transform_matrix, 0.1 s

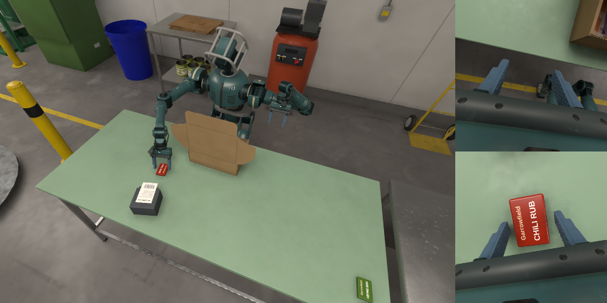R 700 -140 842, 37 10 -92, 25 -97 0, 72. L 277 396 1012, 37 1 -93, 0 -100 -1, 70. Base. Camera 1320 473 1857, -64 -23 -74, -36 93 2
right matrix: 0.894 0.246 0.374 0.700 0.225 -0.969 0.099 -0.140 0.387 -0.005 -0.922 0.842; gripper: 0.072
left matrix: 0.927 -0.002 0.375 0.277 -0.005 -1.000 0.006 0.396 0.375 -0.008 -0.927 1.012; gripper: 0.070
base: 0.000 0.000 0.000

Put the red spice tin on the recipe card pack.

right matrix: 0.896 0.237 0.375 0.700 0.217 -0.971 0.096 -0.140 0.387 -0.005 -0.922 0.843; gripper: 0.032
